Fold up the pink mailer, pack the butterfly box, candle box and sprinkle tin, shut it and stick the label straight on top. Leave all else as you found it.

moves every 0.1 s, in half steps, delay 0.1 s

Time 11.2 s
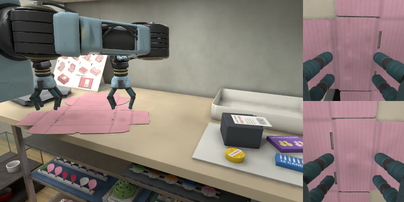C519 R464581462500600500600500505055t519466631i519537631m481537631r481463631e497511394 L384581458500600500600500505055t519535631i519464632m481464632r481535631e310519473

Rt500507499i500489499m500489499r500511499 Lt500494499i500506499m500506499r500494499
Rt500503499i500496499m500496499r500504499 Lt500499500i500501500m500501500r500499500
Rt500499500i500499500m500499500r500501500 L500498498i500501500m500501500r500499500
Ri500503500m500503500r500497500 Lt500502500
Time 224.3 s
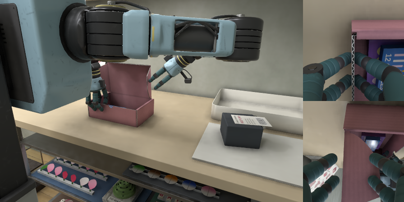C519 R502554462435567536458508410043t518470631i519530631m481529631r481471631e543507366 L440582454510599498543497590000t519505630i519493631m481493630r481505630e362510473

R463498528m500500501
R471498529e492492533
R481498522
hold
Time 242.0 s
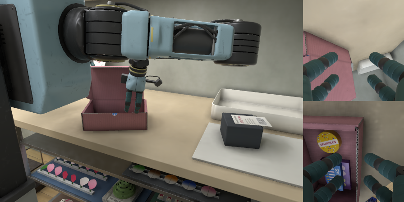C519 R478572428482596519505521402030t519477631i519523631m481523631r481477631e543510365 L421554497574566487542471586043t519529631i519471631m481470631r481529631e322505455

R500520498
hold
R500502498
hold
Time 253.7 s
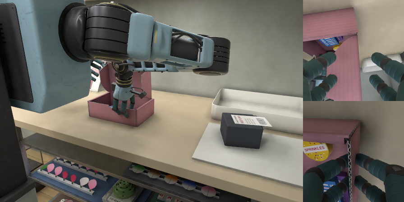C519 R469582441493597525458520411000t519495630i519508630m481507630r481494631e536519385 L433555497569567472548486587052t519534631i519466631m481466631r481534631e335505465

Rt500497500i500503500m500503500r500497500 L487518474499496512500
Rt500496500i500505500m500505500r500495500 L482526466500494518500
R500496498t500491500i500508500m500508500r500491499 L480530460500494522500
R498486498500502498500i500506500m500506500 L478534457497494524500
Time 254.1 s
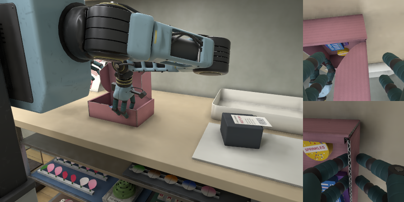C519 R469582441493596525458520411004t519492630i519511630m481510631r481491631e536519384 L431558493566571473547490588078t519548631i519453631m481453631r481547631e334504464

R498472498499502494500t500495501i500502501r500495500 L479536455497494524500
R494450499495504487500 L484534460498494520500
R493436505492504483500 L492532465498496516500
R495442526492506477500 L501532472499498510500
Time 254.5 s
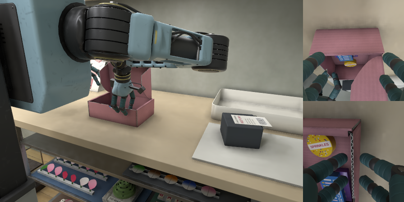C519 R469578441496597525458521412016t519484631i519516631m481516631r481484631e535517386 L427564487557578475544497590079t519548631i519453631m481453631r481548631e331503462

R503462547493506473500 L511530477499500506500
R512492560493506475500 L516528482500500504500
R519518562494506481500 L520526486
R524538555495504487500 L519524488
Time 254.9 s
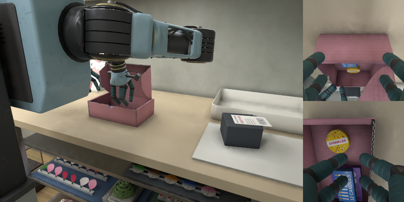C519 R470571449512597519458523412015t519484631i519516631m481516631r481484631e529513397 L428570482553581475544500590079t519548631i519453631m481453631r481548631e333504463

R529550547497502494500 L515522490
R528554537498500498500 L511518491
R523554529498500500500 L505514494
R516544520498500502500 L502510496
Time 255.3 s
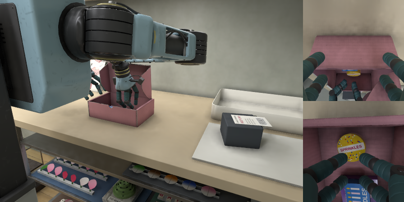C519 R474579457516597516458522412015t519484631i519516631m481516631r481484631e525515401 L431574481553581474544500590079t519548631i519453631m481453631r481548631e335505465

R511530513 L500506498
R506516505
hold
hold
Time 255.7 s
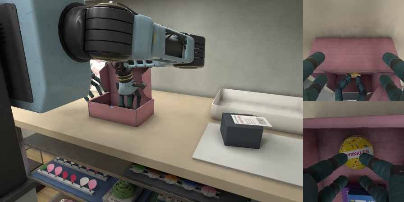C519 R476584459516598515458520412015t519484631i519516631m481516631r481484631e524518401 L431575481553581474544500590079t519548631i519453631m481453631r481548631e336506465

hold
R502506500 L500504498
R502512502498498502500 L500510498500498500500
R502516502 L498512498
R500514500 L498512498
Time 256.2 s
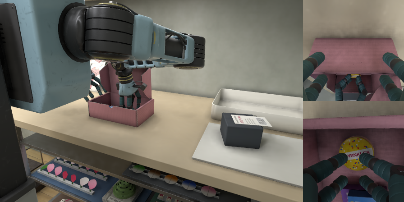C519 R476585460516598515458520412015t519484631i519516631m481516631r481484631e524518401 L431576481553581475544500590079t519548631i519453631m481453631r481548631e336506465

hold
R498508500i500502500
R493508505i500503501 L502508498m500498501r500499500
R487506509
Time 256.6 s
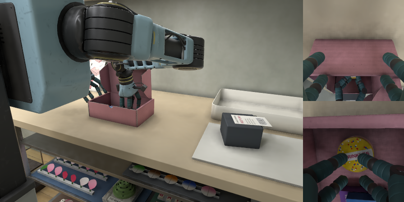C519 R476587460515598514458519411013t519484631i519513630m481516631r481484631e523519401 L431576481553581475543500590079t519548631i519453631m481453631r481549631e336506465

R481506510i500505502
R479504510i500506503
R483504506i500507503
R490502503i500508503
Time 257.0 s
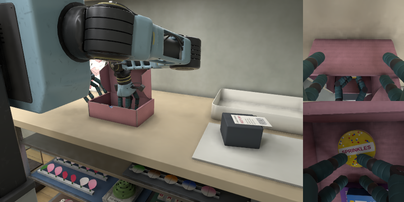C519 R473587461515598514458519411011t519484631i519512629m481516631r481484631e521520404 L431576481554581475543500590079t519548631i519453631m481452631r481548631e336506465

R494494499502500500500i500509503 Lm500498500
R497482494504500500500i500510504
R495468487504500498500e510478497
R496458483506500499500i500504502 Le508494505
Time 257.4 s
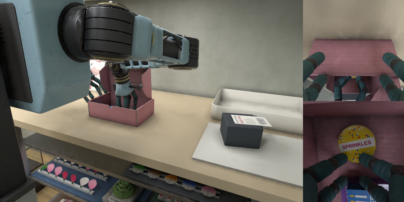C519 R472586462515598515458520411016t519484631i519517631m481516631r481484631e520519404 L431576481554580475543500590079t519548631i519453631m481452631r481548631e336506465

R498466486i500497499
R499480492i500495498
hold
hold
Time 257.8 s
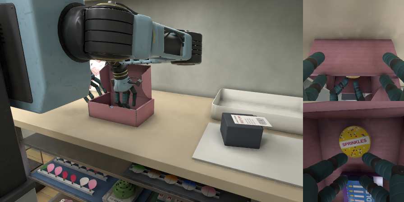C519 R471580460516597517458523412018t519484631i519519632m481516631r481484631e522516404 L431576481554580475543500590079t519548631i519453631m481452631r481548631e336505465

Lr500501501
hold
R508506499498500500500
R518518502
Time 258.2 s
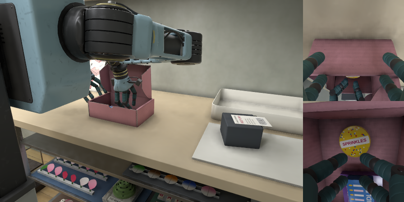C519 R471580460516597517458522412016t519484631i519517631m481516631r481484631e522516404 L431576481554580475543500590079t519548631i519453631m481452631r481548631e336505465

R526528503496500502500 Lm500498501
R526534503496500504500 L500510496
R520532500
R512526499498500502500
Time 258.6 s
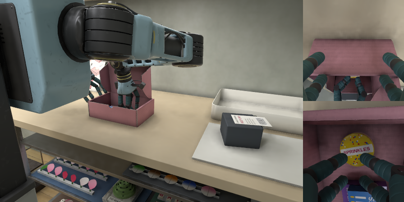C519 R475585460515598515458520411016t519484631i519516631m481516631r481484631e523517402 L431576481554580475543500590079t519548631i519453631m481452631r481548632e336505465

R504518498 Lr500501500
hold
R504510500 Lm500497500
R504510502i500503502
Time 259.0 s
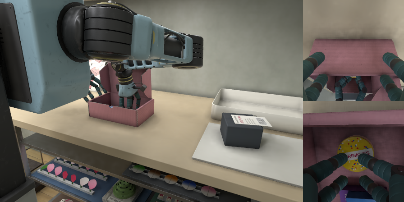C519 R475587460515598514458519411013t519484631i519514629m481516631r481484631e523518402 L430576481554580474543500590079t519548631i519453631m481453632r481549631e336505465

hold
Ri500505503 Lm500496499
Ri500507503
Ri500508504
Ri500509504 Lr500500499
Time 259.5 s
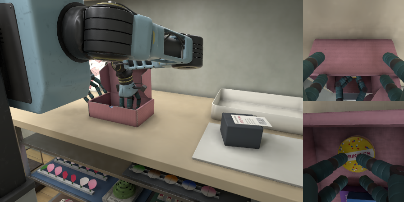C519 R475587460515598514458519411011t519484631i519511629m481516631r481484631e523519402 L431576481554580475543500590079t519548631i519453631m481453631r481548631e336506465

R502502498t500488500i500524504m500512500r500488500
R502492498t500476500i500541501m500524500r500476500 Lm500496500
R503484494502500504500t500476500i500547499m500524500r500477500
R500480486503498512500i500546497
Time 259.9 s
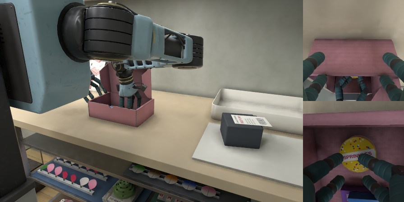C519 R476586461515598514458519411029t519474631i519518630m481525631r481475632e523518402 L431577481554580474543500590079t519548631i519453631m481452631r481548630e336506465

R500484484502498514500i500528496m500508500 Lr500501501
R501486490i500497500
R502492496499500506500i500485502r500498500
Ri500484503 Lr500501501
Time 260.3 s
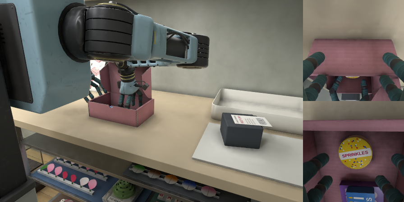C519 R476584459508599515458517411084t519459631i519558628m481541631r481460631e526518399 L431576481554580475543500590079t519548631i519453631m481452631r481548631e336506465

hold
Ri500495501
hold
hold
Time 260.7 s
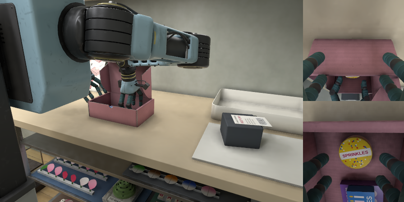C519 R476583459507599515458516411068t519458631i519543631m481541631r481459631e526517399 L431576481554580475543500590079t519548631i519453631m481452631r481548631e336505465

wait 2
R500502500
R502506500 Lr500502500
R502514502498500502500 Lm500497501
R502524502
R502528502496500502500
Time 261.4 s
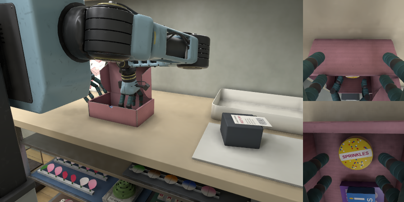C519 R476584459507599514458516411067t519458631i519542631m481541631r481459631e526518399 L431576481554580475543500590079t519548631i519453631m481452631r481548631e336505465

R502528500
R502520500
R502512498
Lm500496500
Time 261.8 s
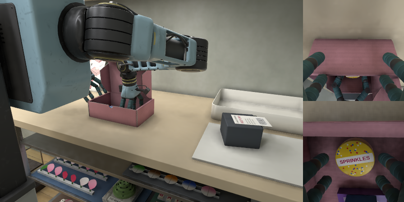C519 R476589459507599512457514411067t519458631i519542631m481541631r481459631e525520399 L431576481554580474543500590079t519548631i519453631m481452632r481548631e336505465

R500502498
hold
R500500500 Lm500496499
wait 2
Rt500505500i500496500m500495500r500504500 Lr500502500
